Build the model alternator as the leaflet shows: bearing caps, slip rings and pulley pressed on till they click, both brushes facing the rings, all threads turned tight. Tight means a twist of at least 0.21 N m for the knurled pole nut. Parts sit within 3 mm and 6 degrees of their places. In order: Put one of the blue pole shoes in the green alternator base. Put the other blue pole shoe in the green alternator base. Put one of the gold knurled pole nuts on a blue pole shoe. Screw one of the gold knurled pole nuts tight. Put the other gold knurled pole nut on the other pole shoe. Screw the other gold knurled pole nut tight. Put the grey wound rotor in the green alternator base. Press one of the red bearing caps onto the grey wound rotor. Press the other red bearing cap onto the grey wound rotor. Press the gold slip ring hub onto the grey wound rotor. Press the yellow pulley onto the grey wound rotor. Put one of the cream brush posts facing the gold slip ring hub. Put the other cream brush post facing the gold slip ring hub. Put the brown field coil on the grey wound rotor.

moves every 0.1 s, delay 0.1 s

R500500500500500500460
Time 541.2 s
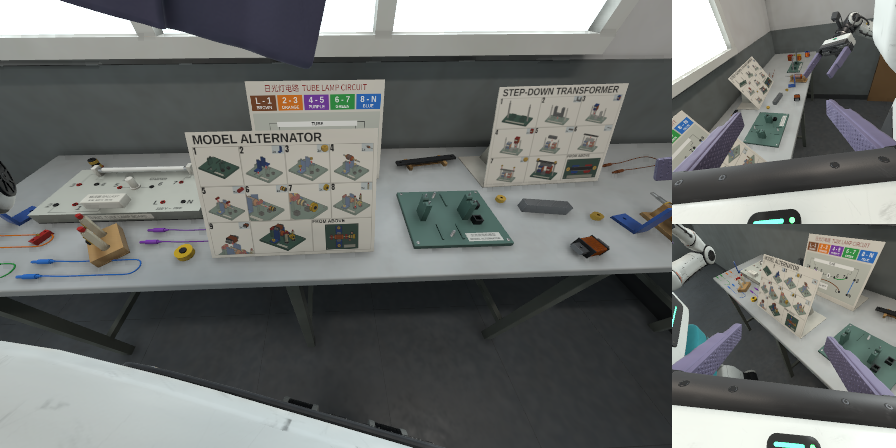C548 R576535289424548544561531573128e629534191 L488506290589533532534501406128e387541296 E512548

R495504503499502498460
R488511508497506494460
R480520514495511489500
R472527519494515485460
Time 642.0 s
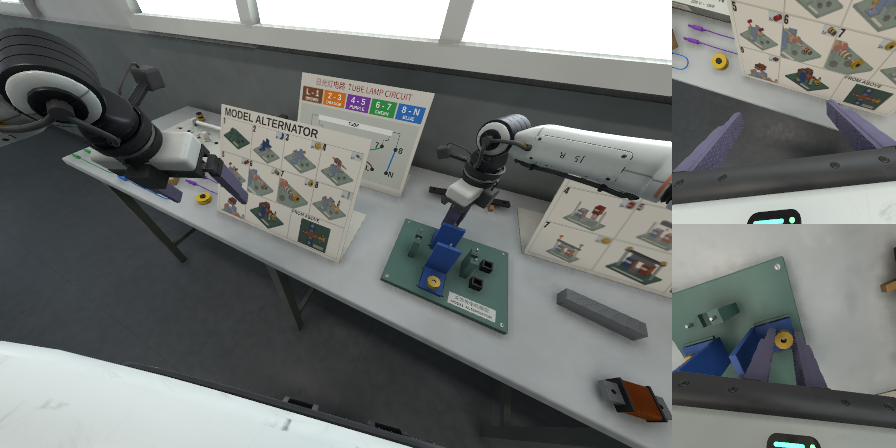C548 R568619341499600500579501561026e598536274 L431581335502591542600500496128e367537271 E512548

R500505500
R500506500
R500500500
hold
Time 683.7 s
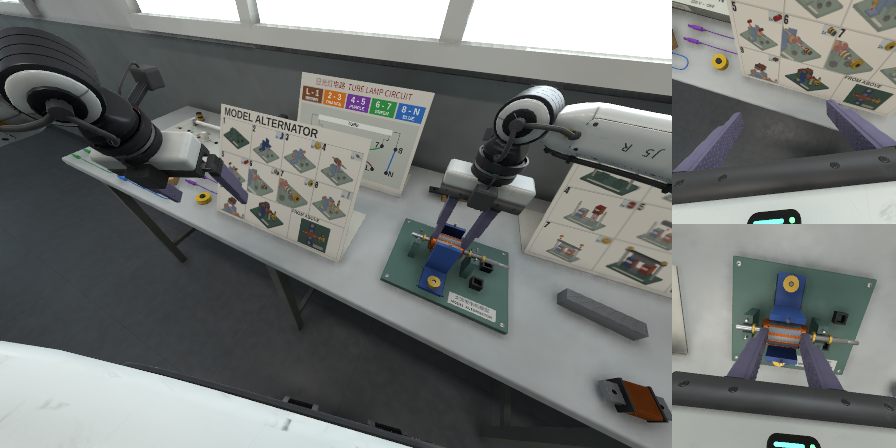C549 R559603323499600500589501454050e607532266 L431581335502591541600500496128e367537270 E512548

R500502500
R500502500
R500503500
R500504500
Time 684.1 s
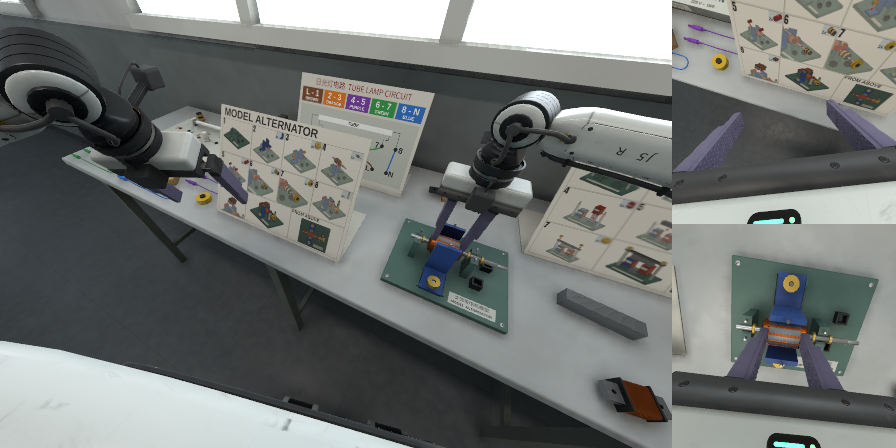C548 R559604324499600500589501454050e607533266 L431581335502591542600500496128e367537271 E512548

hold
R500498500
hold
hold
hold
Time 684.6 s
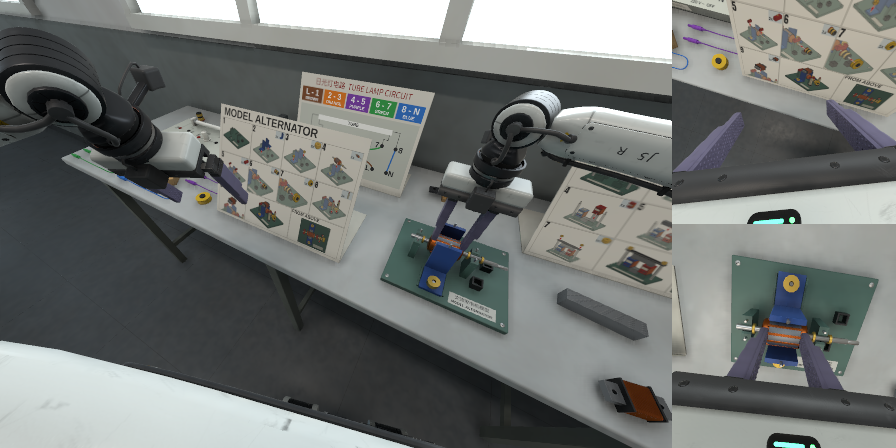C549 R559604323499600500589501454050e607532266 L431581335502591541600500496128e367537270 E512548

hold
hold
R500500500500500500510
R500500500500500500508
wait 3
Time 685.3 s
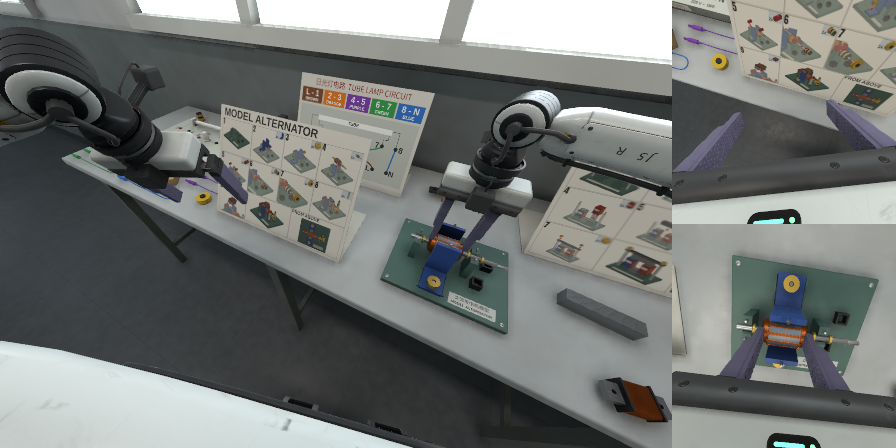C548 R559604324499600500589501454060e607533266 L431581335502591542600500496128e367537271 E512548

R500491499
R500479499
R500472500
R501472500
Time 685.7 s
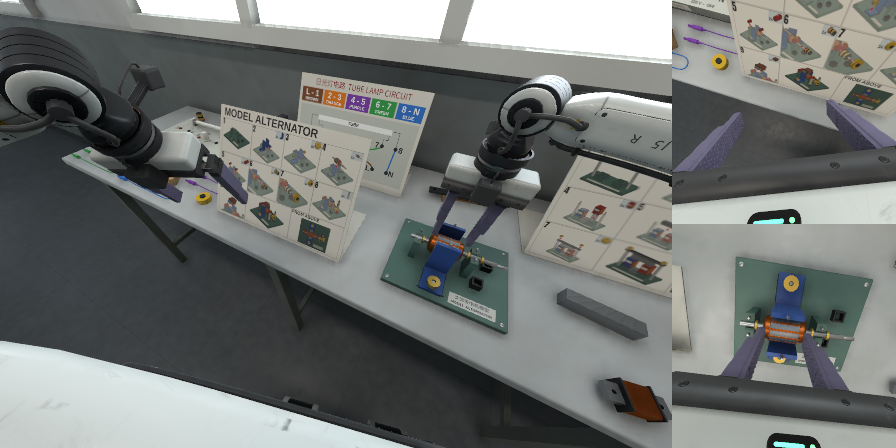C548 R559598323499600500589501454058e607531266 L431581335502591541600500496128e367537271 E512548

R500481500
hold
hold
hold
hold
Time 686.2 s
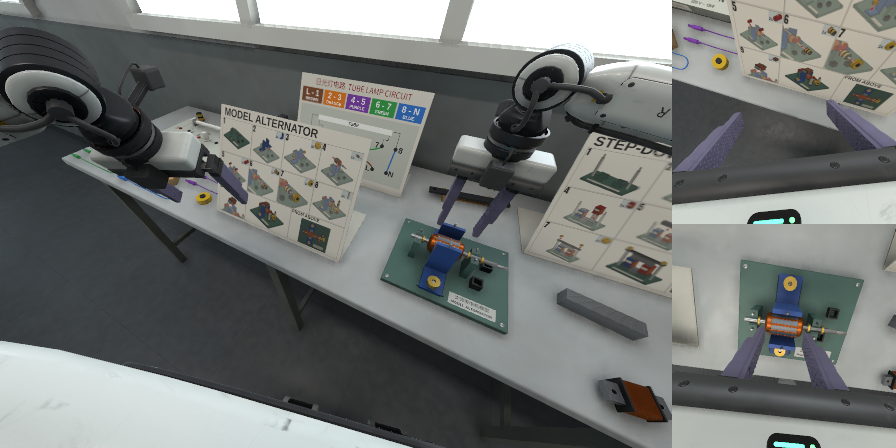C548 R559592324499600500589501454058e607527265 L431581335502591542600500496128e367537271 E512548

hold
hold
R500501500
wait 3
R500498500 L500499500
R500492500e500491499 L500493500e500493500
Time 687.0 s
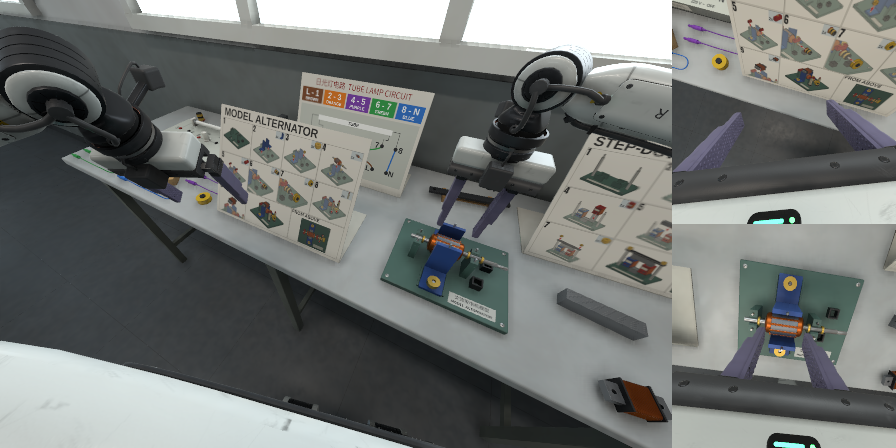C548 R559592324499600500589501454058e607528266 L431581335502591542600500496128e367537271 E512548

R500484500e500484499 L500484500e500486501
R500478500e500481500 L500477500e501482501
R500478500e500480500 L500478500e500480501
R500480500e500480500 L500481500e500480500
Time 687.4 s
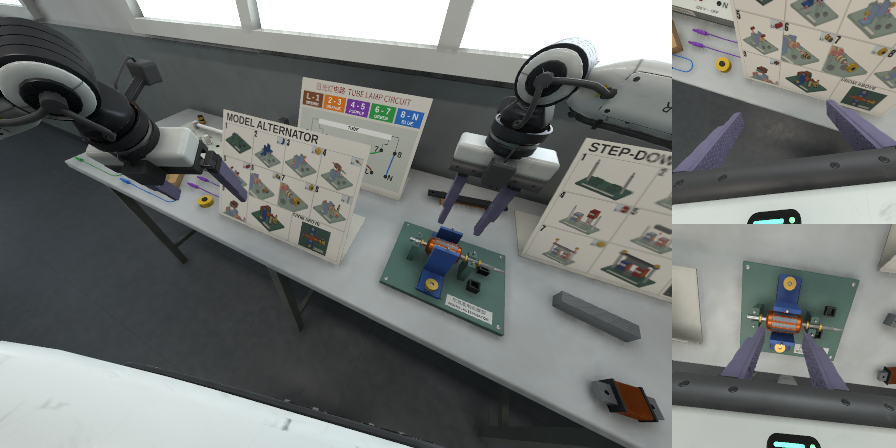C548 R559590324499600500589501454058e607526265 L431580335502591542600500496128e367537271 E512548

R500482500e500481500 L500482500e500481500
R500486500e501483500 L500486500e499482499
Re501490500 Le500488497
hold
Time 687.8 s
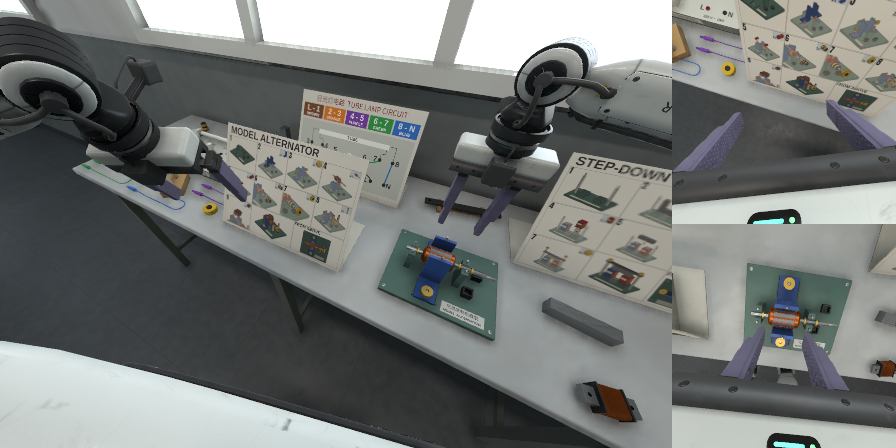C548 R559591324499600500589501454058e607527266 L431580335502591542600500496128e367537271 E512548

hold
hold
hold
R510496495503504500474
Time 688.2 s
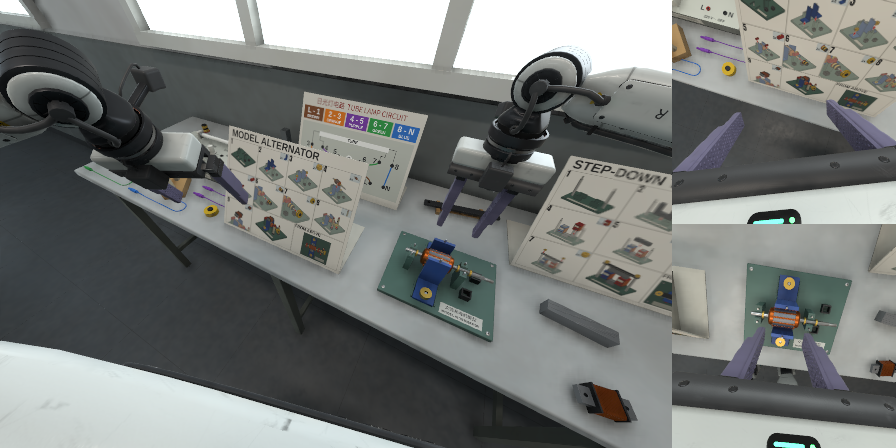C549 R559592323499600500589501454058e607527265 L431582335502591542600500496128e367537270 E512548

R522492489506509500500
R535487482509515500500
R543485477510519500500
R548483474511520500500
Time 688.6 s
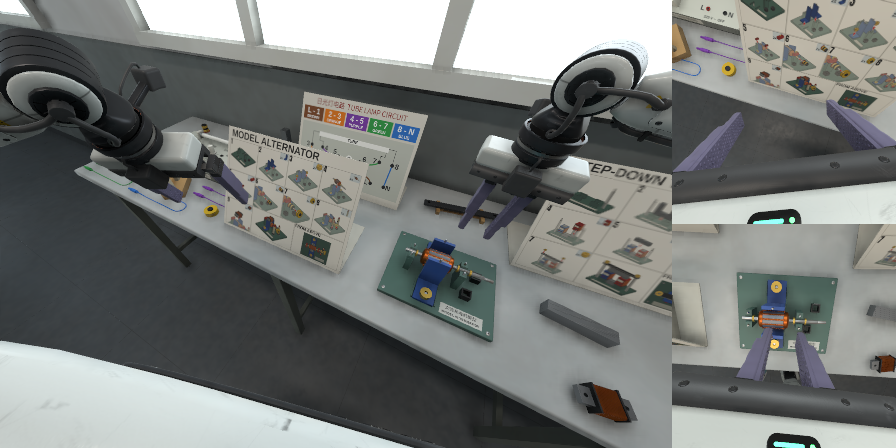C549 R568589319499600508582505443032e615527256 L431582335502591541600500496128e367537271 E512548

R550482473511520499500
R551482473511520498500
R551482472510519498500
R552482472509518498500
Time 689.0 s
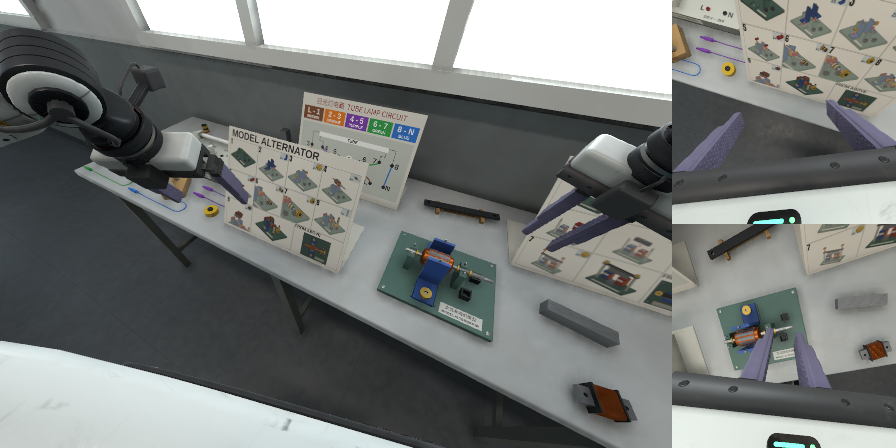C548 R589582308506597525562516423032e628529230 L431582335502591541600500496128e367537271 E512548

R552482472509518497500
R552482472508518496500
R552482471507517495500
R552481471507516494500
